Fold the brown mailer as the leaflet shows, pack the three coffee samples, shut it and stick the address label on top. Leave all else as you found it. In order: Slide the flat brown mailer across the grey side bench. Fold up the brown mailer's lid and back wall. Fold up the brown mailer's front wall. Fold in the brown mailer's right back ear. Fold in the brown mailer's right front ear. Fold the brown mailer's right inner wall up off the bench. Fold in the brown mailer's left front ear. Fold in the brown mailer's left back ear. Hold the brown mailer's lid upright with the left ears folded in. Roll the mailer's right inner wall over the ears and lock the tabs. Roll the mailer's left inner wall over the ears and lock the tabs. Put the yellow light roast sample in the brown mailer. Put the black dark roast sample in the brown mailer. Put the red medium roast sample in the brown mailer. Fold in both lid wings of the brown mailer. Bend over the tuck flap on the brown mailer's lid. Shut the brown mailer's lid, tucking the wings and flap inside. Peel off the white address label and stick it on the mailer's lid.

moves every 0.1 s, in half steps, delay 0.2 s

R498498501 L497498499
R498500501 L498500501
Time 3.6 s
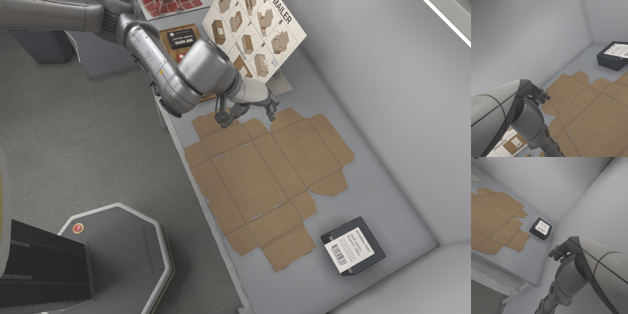C565 R524654223500600500594500534104t509490633i525612635m507613635r489613631e442662189 L525649343500600500406500467104t509510633i525388635m507387635r489387631e441625396

Re492492502 Le497494499
Re483482502 Le492488497
Re477474503 Le489482496
Re473472504 Le489482496
Re475470504 Le489480496
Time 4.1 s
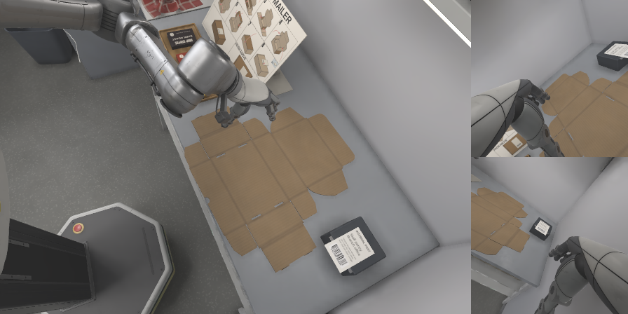C565 R524654224500600500594500533104t509490633i525612635m507613635r489613631e441660189 L525649343500600500406500467104t509510633i525388635m507387635r489387631e440623395

R497498499e479474502 L497498499e491482496
Re486480503 Le494486496
hold
hold
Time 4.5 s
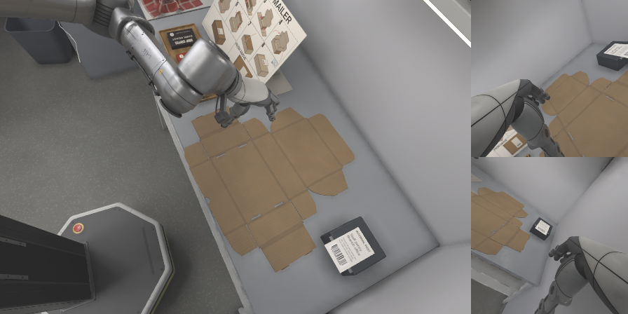C565 R524654223500600500594500533104t509490633i525612635m507613635r489613631e434653189 L525649343500600500406500467104t509510633i525388635m507387635r489387631e438619395

hold
hold
hold
L496502497
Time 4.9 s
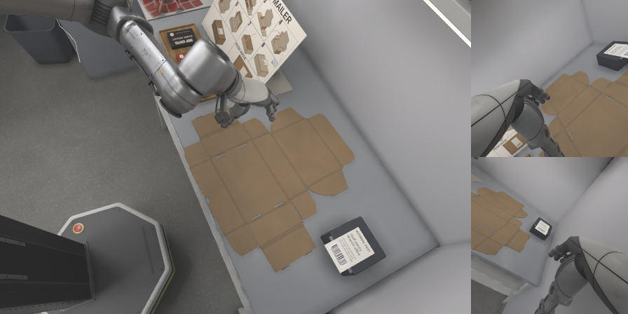C565 R524654223500600500594500533104t509490633i525612635m507613635r489613631e434653189 L525649343500600500406500467104t509510633i525388635m507387635r489387631e438619395

L490512489499502498500e486522485
L482526478498506496500e469550469
L473540469496508493500e453574452
L462548465498506492500e437588437
L454550467500504491500e422592420
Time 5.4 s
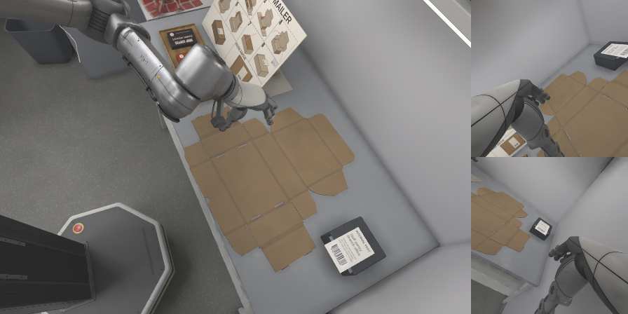C565 R524654223500600500594500534104t509490633i525612635m507613635r489613631e434653189 L523653340501600499405501469104t509510633i525388635m507387635r489387631e431628388

L448552472501500493500e410590409
L445550480502496495500e407580403
L444546490504494496500e409564407
L447538497507494496500e418548416
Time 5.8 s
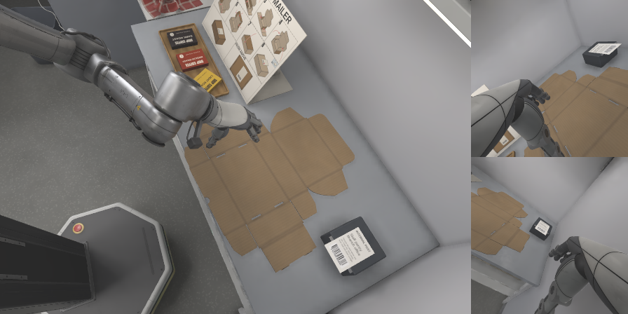C565 R524654223500600500594500533104t509490633i525612635m507613635r489613631e434653189 L513664333507600498404506471104t509510633i525388635m507387635r489387631e413647370

L456528502506494499500e437532433
L470518504504496500500e462518454
L486508503503498501500e483506479
L494502501
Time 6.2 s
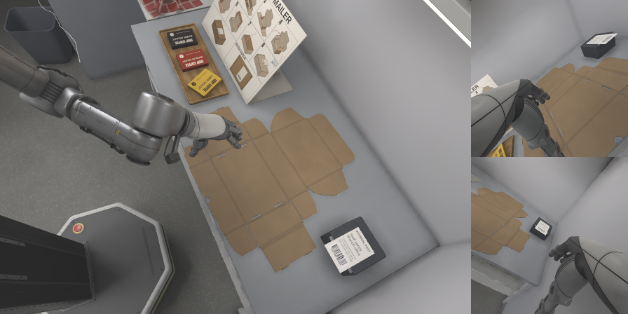C565 R524654223500600500594500533104t509490633i525612635m507613635r489613631e434653190 L504671333509600502406509468104t509510633i525388635m507387635r489387631e400654357

hold
hold
L498498501
hold
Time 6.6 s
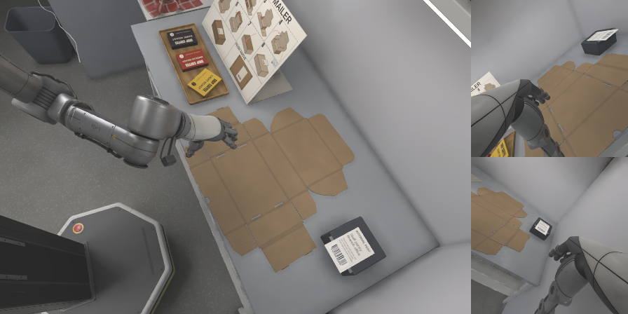C565 R524654223500600500594500534104t509490633i525612635m507613635r489613631e434653190 L503673333508600503406509467104t509510633i525388635m507387635r489387631e398655355

hold
L496496502
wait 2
R498500505
R504516530501500497500
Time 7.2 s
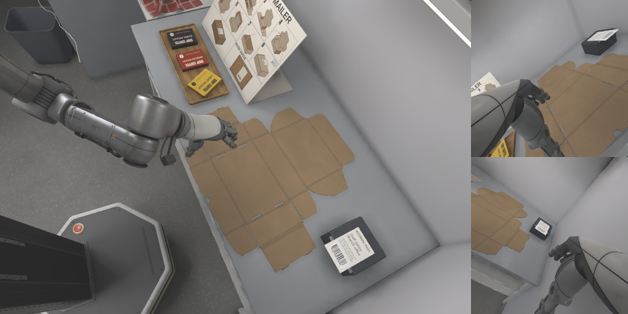C565 R524654223500600500594500533104t509490633i525612635m507613635r489613631e434653190 L502672334508600503406509467104t509510633i525388635m507387635r489387631e398655355

R510532555502500495500
R512538568502500495500
R513538570501500493500
R513538570501500493500e498506519
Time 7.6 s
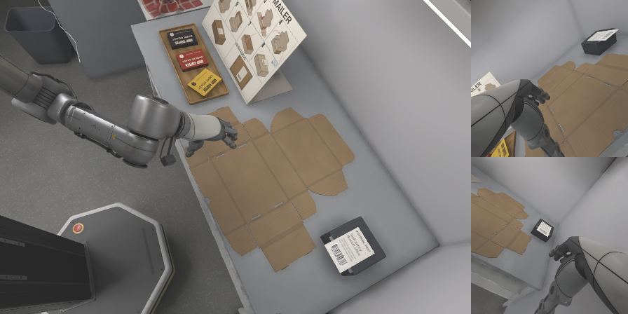C565 R525658229501600501594498533104t509490633i525612635m507613635r489613631e433654194 L502672333508600503406509467104t509510633i525388635m507387635r489387631e398655355

R512538568504500494500e504502509
R511538566504500494500e504502513
R511536562504500494500e512500505
R506522539e510500497
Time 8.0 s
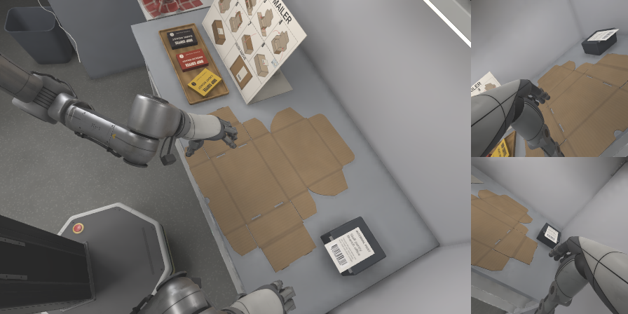C565 R529667245505600502594494533104t509490633i525612635m507613635r489613631e433656200 L502672334508600503406509467104t509510633i525388635m507387635r489387631e398655355

R500506513501500497500e504500496
Re501498497
hold
hold
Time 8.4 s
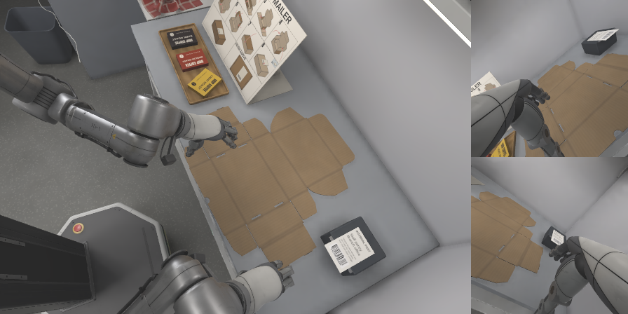C565 R531672254508600503594491533104t509490633i525612635m507613635r489613631e434656200 L502672334508600503406509467104t509510633i525388635m507387635r489387631e398655355

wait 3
R497498499
hold
hold
B500501501
B500509510
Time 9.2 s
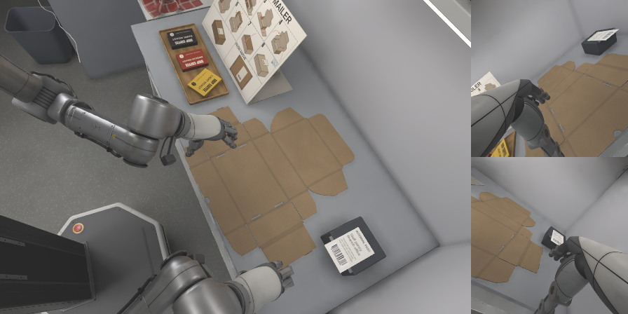C565 R531672253508600503594491533104t509490633i525612635m507613635r489613631e434656200 L502672334508600503406509467104t509510633i525388635m507387635r489387631e398655355

B499523524
B499532533
B499529531
B500516518
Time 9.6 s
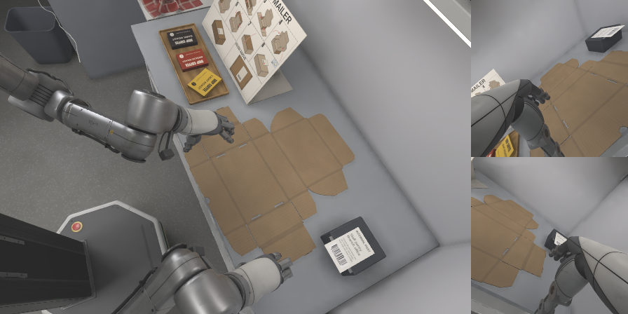C565 R530673261508600504593491536104t509490633i525612635m507613635r489613631e435656206 L499672340508600504407509464104t509510633i525388635m507387635r489387631e393655359

hold
hold
hold
hold
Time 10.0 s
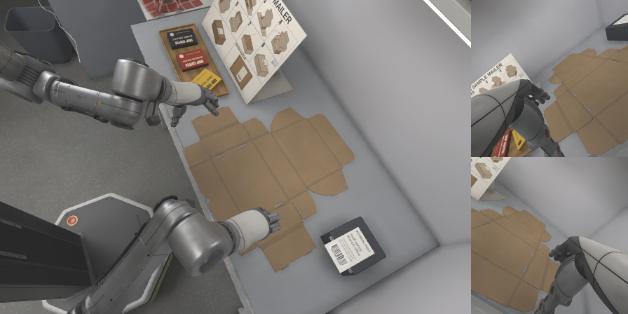C565 R526672280508600503590491542104t509490633i525612635m507613635r489613631e436656216 L490673357508600503410509458104t509510633i525388635m506387635r489387631e385655367

hold
hold
hold
hold
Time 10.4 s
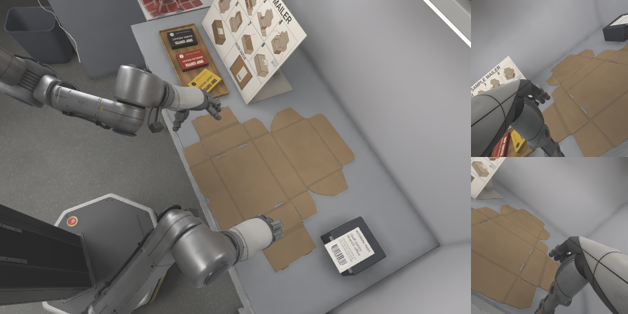C565 R527672278508600504590491542104t509490633i525612635m507613635r489613631e436656216 L491672355508600503409509458104t509510633i525388635m506387635r489387631e385655367

hold
R514508520502498504500t500501500i500499500m500499500r500499500 L524508495496498500500t500499500i500501500m500501500r500501500
R530518546505496506500t501504501i500496501m500495500r500496500 L549518491491498500500t501496501i500504501m500505500r500505500
R538524555506496508500t501507500i500493500m500492500r500492500 L563524488488498499500t501493500i500507500m500508500r500508500e556490514
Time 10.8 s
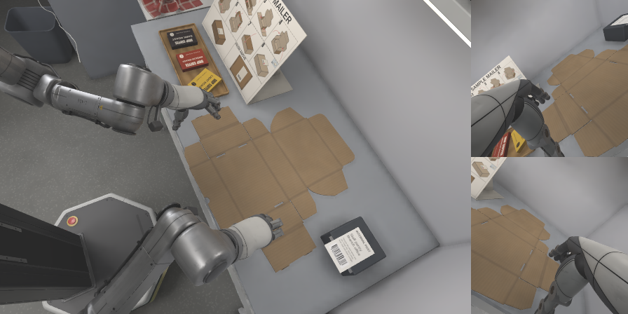C565 R527672278508600504590491542104t509490633i525612635m507613635r489613631e436656216 L491672355508600504409509458104t509510633i525388635m506387635r489387631e385655367

R538522550506498508500t501509500i500491500m500490500r500490500 L563524487488496499500t501491500i500509500m500510500r500510500e556486523
R537520551506498508500t502510500i500490500m500490500r500490500e549494527 L559522488490496498500t502490500i500510500m500510500r500510500e553484516
R534520550508496507500t502510500i500490500m500490500r500490500e560486508 L557520485490498498500t502490500i500510500m500510500r500510500e555480520
R533520548508496507500t502510500i500490500m500489500r500490500e559486511 L559520484490498498500t502489500i500511500m500511500r500510500e555482512
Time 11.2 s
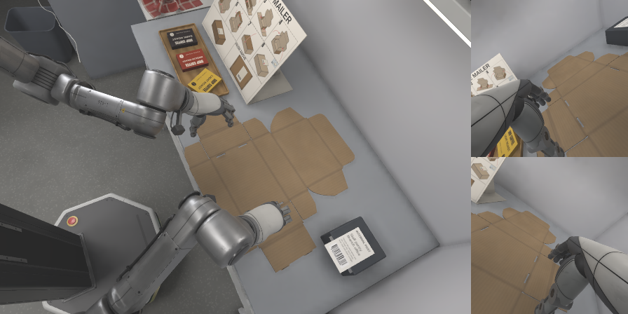C565 R536678290501600508590496544087t510499634i525602635m506603635r489603631e448655224 L506678352507600495411504455087t510501634i525398635m506397635r489397631e399652368

R536522549508496507500t502511500i500490500m500489500r500489500e551490526 L560520486488496499500t502489500i500511500m500511500r500511500e555480512
R537522551508496507500t502511500i500490500m500489500r500489500 L561520487488496499500t502489500i500510500m500511500r500511500e556478514
R537522551508498507500t500504500i500498500m500499500r500494500 L560522490490498498500t500496500i500502500m500501500r500506500e556472519
R532522546506498508500t501516498i500491499m500496499r500496500 L553524489490498498500t501484498i500508499m500504499r500504500e553472516
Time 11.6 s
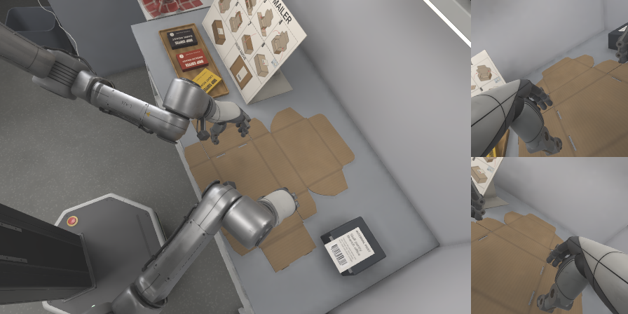C565 R544683301494599513588499547061t512512634i525589636m506589635r489590631e459652229 L519683348507599488412501453060t512487634i525411636m506411635r489411631e412648371

R526524538505498506500t500500501i500498500m500497500 L545526491492498497500t500500501i500503500m500503500e546474515
R513530522t500499500i500499500m500499500e522492509 L526530494495498498500t499500500i500502500m500501500e530480516
R501538506502500499500t499496500i500501500m500499500e511496495 L506536499m500501501e511492508
R497540499t500499500m500499500e505498488 L498540501t500501500m500501500e498502496
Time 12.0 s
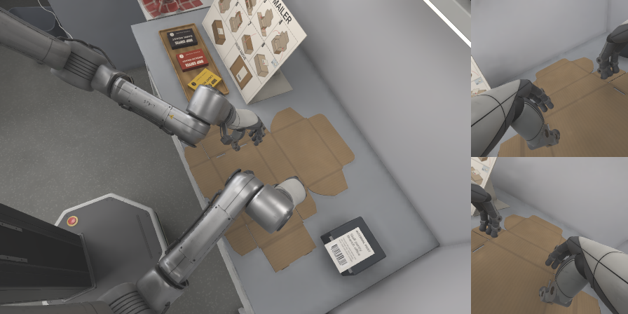C565 R550688310488598517588503548044t514523633i525582635m506584635r489584631e465650235 L530688346508598482412498452044t514477633i525418635m506416635r489416631e420643374

R495538498e504498494 L496540500e497504490
R499522498 L496524500
hold
R498500501 L498498501499500498500
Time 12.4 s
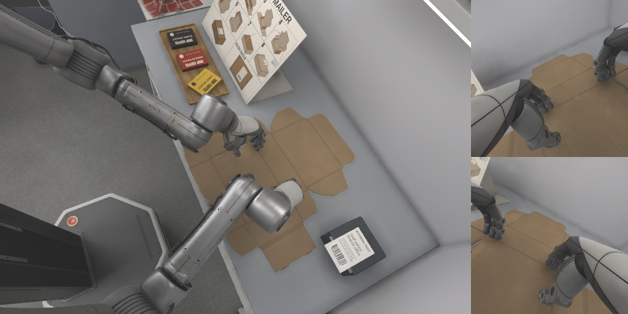C565 R550697311488598517588502548049t513518634i525583635m506583635r489584631e467650233 L531697346508598481412498452048t513481634i525417635m506417635r489416631e421643374

hold
hold
hold
hold
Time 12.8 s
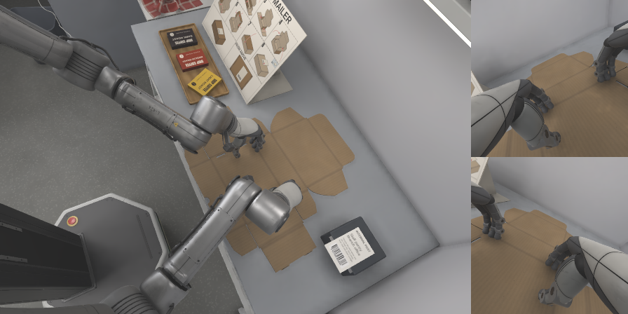C565 R550698311488598517588502548049t513518634i525583635m506583635r489584631e467650233 L531698346508598481412498452048t513481634i525417635m506417635r489416631e420643373

R498496501
hold
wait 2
R497506499 L497508499
R497514499 L497516499
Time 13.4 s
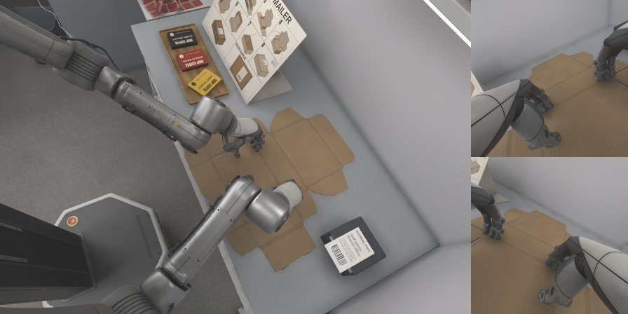C565 R550698311488598518588502548049t513518634i525583635m506583635r489584631e467650233 L531698346508598481412498452048t513481634i525417635m506417635r489416631e420643373

R498518501 L497518499
R493516499 L495514498
R470510493500502500500 L472512494500502500500
R444510486 L449512488499504503500m500500501
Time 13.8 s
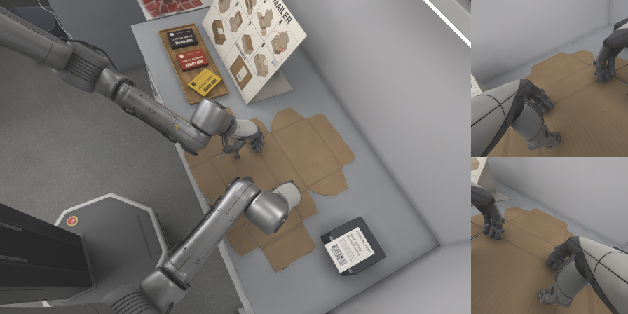C565 R550700311489598518588501548049t513518634i525583635m506582635r489583631e466650233 L531700346509598481412499452048t513481634i525417635m506417635r489417631e420643372

R430510481499504503500m500499501 L435512486499504503500
R428510482r500498500 L433512487e451516513
R428510482500504504500m500498501e452512471 L435512486497504504500m499505501
R430510481498504505500m500497501e462506459 L436512485
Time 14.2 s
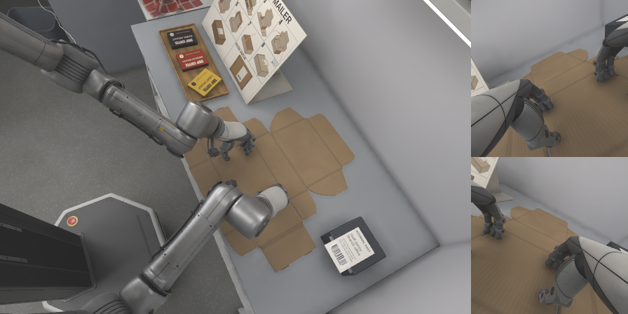C565 R540700308491598518589500546050t513518634i525583635m507585635r489585631e457653230 L521700343510598482411501454050t513481634i525417635m507414635r489416631e413646373

R430510481498504505500m500495501e458506465 L434512484496504506500m499506501
R428510482498504505500e448508477 L434512484496504506500m499507500
R428512482498504505500m499493500e442506482 L432512485498504505500m498508500
R433512482498504505500 L437512487498504505500m498508500
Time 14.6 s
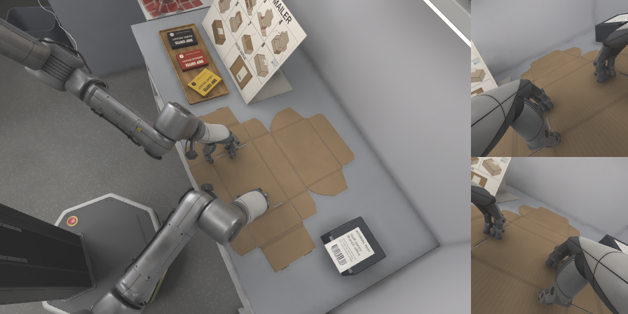C565 R526700304492598519590499543051t513518634i525583635m507587636r489583631e447655223 L509700340509598482410501457050t513481634i525417635m507413636r489416631e402649376

R456510488m499494500 L460512491
R482508496 L481510498
R495498498 L494500501r499502500
R497482499m499499501r500501500 L496482500
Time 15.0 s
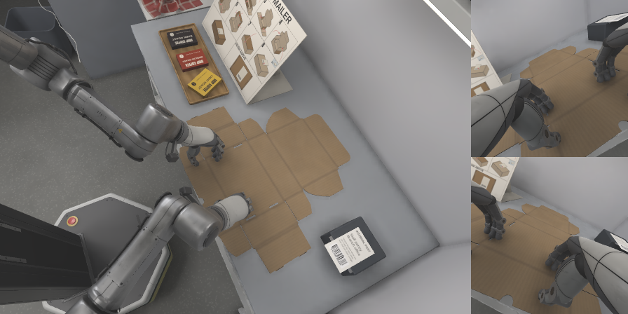C565 R515700302492598519591500541048t513518634i525583635m507581635r489583631e435656220 L499701338509598481409500459048t513481634i525417635m506418636r489415631e393650377

R497444499m499501501 L496446500m499502500
R496416500m500503500 L497416499m500498500e516490519
R495438498 L496438497m501496500r501499500
Rm501502499
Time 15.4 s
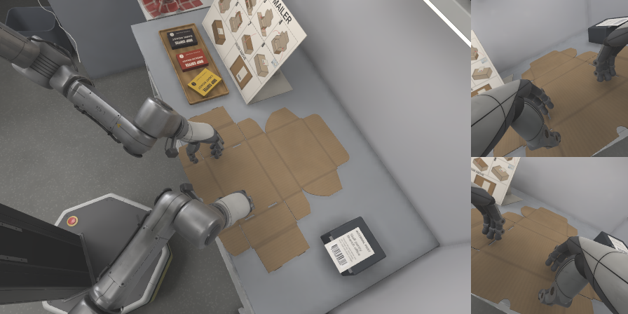C565 R515690302490598518591501541048t513518634i525583635m506581636r489584631e437656219 L499691338507598481409498459046t513481634i525417635m505421636r488417631e394649380

L500496500
Rm500501500
hold
hold
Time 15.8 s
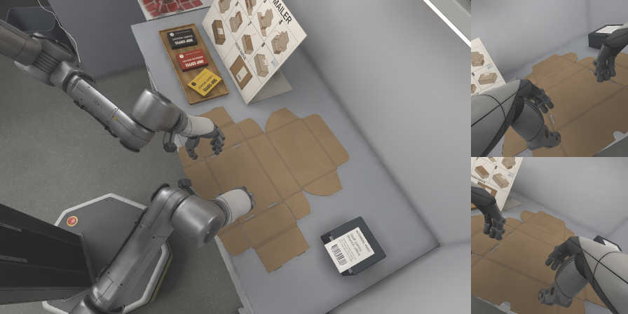C565 R515688302490598518591502541049t513518634i525583635m507583635r489584631e438656220 L499688338507598481409498459048t513481634i525417635m506417636r489416631e395649380

R535498485487500497500 L507500528511498508500
R574500470475498495500 L520500557520496517500
R589502464470498495500 L526502570523494520500
R589502464470498493500 L526502570524494521500
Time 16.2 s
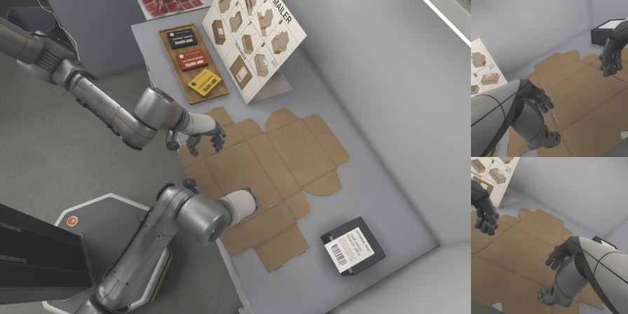C565 R523688298491599509591504542049t513518634i525583635m506583635r489584631e446655220 L500688344501599488410496457048t513481634i525417635m506417636r489416631e399647382

R584500462471496492500 L522500567524494521500
R582498463471496492500 L520498566523494520500e557472516
R584498462470498493500 L521500568523494520500e557470516
R585502464470498493500 L523502569523494520500e556470510
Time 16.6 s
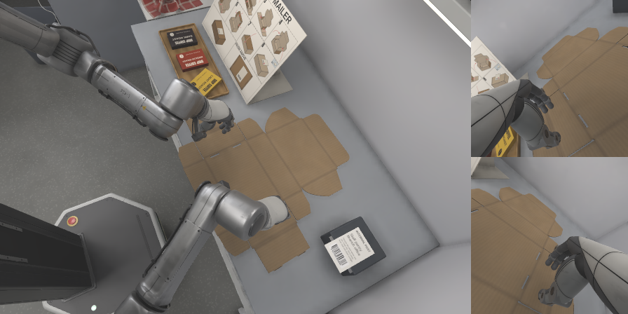C565 R543689289496599487590509542049t513518634i525583635m506583635r489584631e463650221 L505689360485599505413489452048t513481634i525417635m506417636r489416631e411642385

R579508474474498493500 L528510560520496517500
R571514485481498494500 L529518548514498511500
R556526501489498496500 L533526535509498504500
R541532515 L534530523
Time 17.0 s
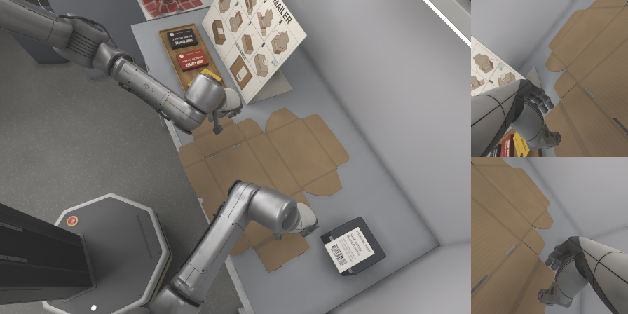C565 R561691282500595468590514541049t513518634i525583635m506583635r489584631e477644225 L511692374472594518417485447048t513481634i525417635m506417636r489416631e421637386

R521522514 L520520513
hold
R495498503
hold
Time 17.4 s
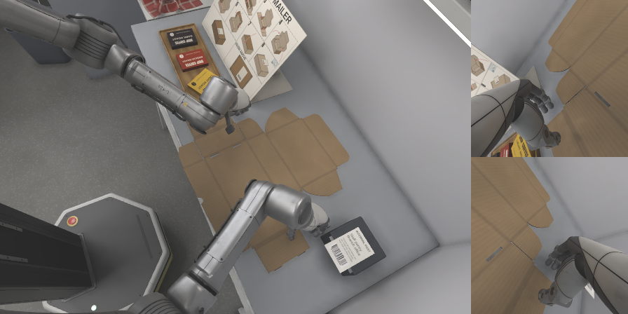C565 R567696284500594466590515541049t513518634i525583635m506583635r489584631e481643230 L516696378472594519417486446048t513481634i525417635m506417636r489416631e425636385

hold
hold
R499500503
hold
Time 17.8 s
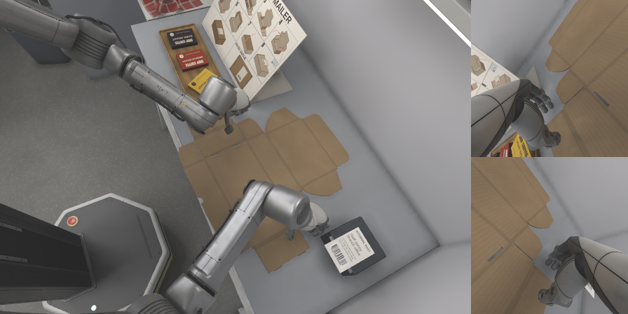C565 R567696284501594466590514542049t513518634i525583635m506583635r489584631e480643230 L516696378472594519417486446048t513481634i525417635m506417636r489416631e425636385

hold
hold
R498510501 L498508501
R498520501 L500520500
R497522499 L499524498
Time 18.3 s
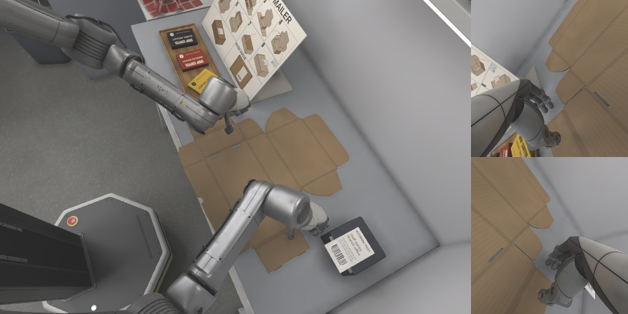C565 R567696285501594466590514542049t513518634i525583635m506583635r489584631e480643230 L516696378472594519417486446048t513481634i525417635m506417636r489416631e425636384

R495518498 L495518498
R487510493 L487510496
R475506486500502500500e489506483 L475506490
R460506482 L463506489499502503500
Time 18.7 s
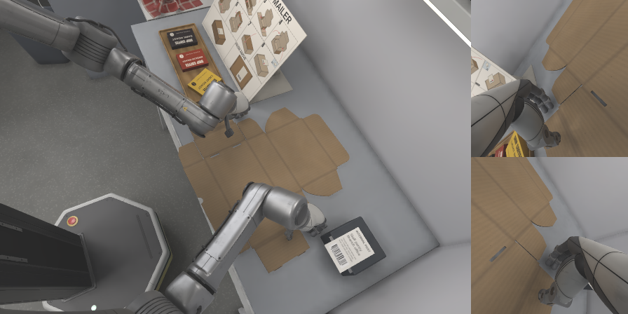C565 R567700285501594467590514542049t513518634i524583635m506583635r489584631e480643231 L516700377472594519417487446048t513481634i524417635m506417636r489416631e425636383

R450506480499504503500 L458506487499504503500i501502500
R445506479499504503500i501498501 L456506488499504503500i501503500e470508513
R443506479499504503500 L456506488499504503500e473506513
R443506479497504504500 L456506488
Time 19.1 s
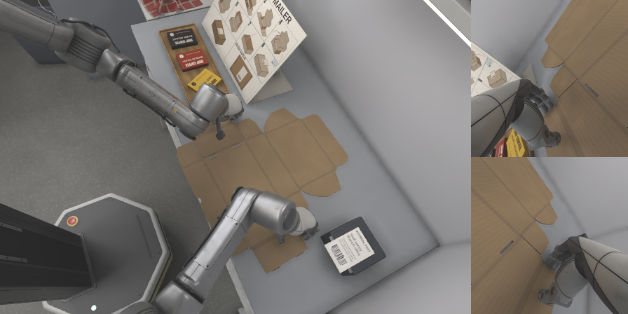C565 R560700282501595467591513540049t513518634i524584635m506583635r489584631e474646226 L510700375474594520416487448049t513481634i524415635m506417636r489416631e420639384

R445508479497504504500i502497500 L456506488497504504500i501502501
R443508479497504504500 L456506488i501502501
R443508479497504504500 L456506488499504503500
R443508479497504504500 L453508488500504504500
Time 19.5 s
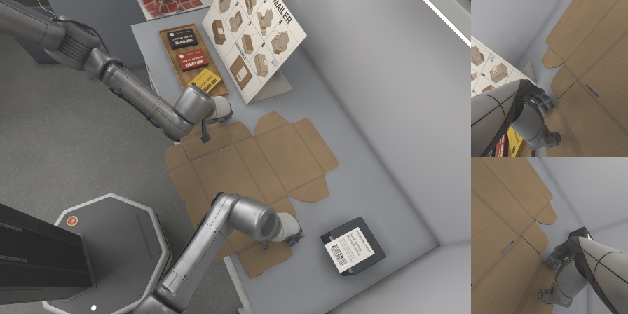C565 R549700278501595468592512538049t513518634i524584636m506583635r489584631e466649220 L502700373474594521414488450048t513481634i525417635m506417636r489416631e413641387

R445508480497504504500i501498500 L456508488500504504500
R458508483 L465508488
R471508487 L475508490i501502500
L484508495
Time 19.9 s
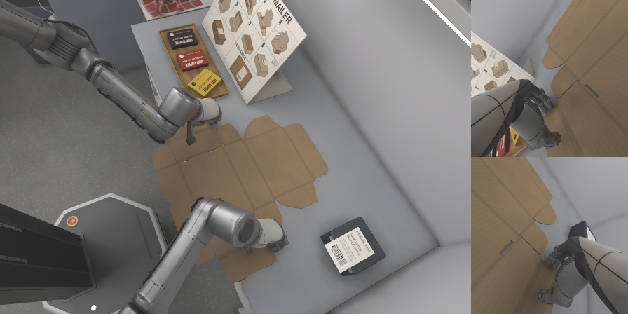C565 R538700274500595467593512535049t513518634i525583635m506583635r489584631e456652216 L493700370475594522413488453048t513481634i525417636m506417636r489416631e405643388

R494506496 L492506497
R499496498 L498496501e508494507
R501478502 L503480501i501503499
R495442507e519494502 L503440492
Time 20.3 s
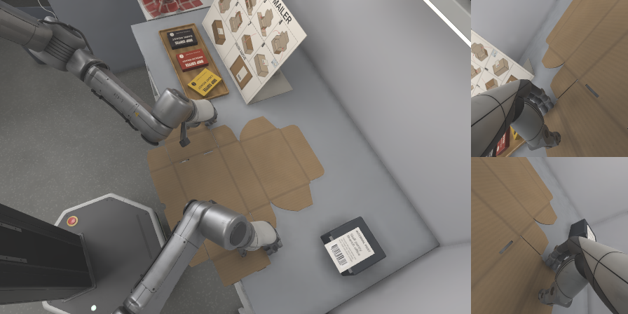C565 R535700273500594467593512535049t513518634i525583635m506583635r489584631e454652215 L491700369475594522413488453048t513481634i525416636m506417636r489416631e403643388

R483414511i499501500e520494504 L500414482i499499500
R485438505 L497438486
R494476501 Li499498500
R498496501i500501500 L500496500
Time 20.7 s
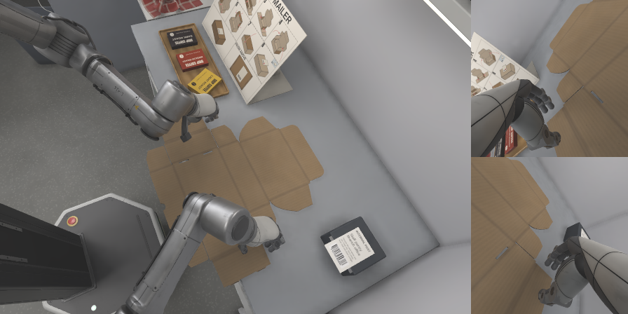C565 R533689275499594467593513535048t513518634i526581636m506583635r489584631e456651215 L491689367474594521413487453047t513481634i526419635m506417636r489416631e406642390

hold
Rt500501500i500501500
Rt501508501i501511500m500505501r500501500
Rt506538497i502534495m500522503r499513501
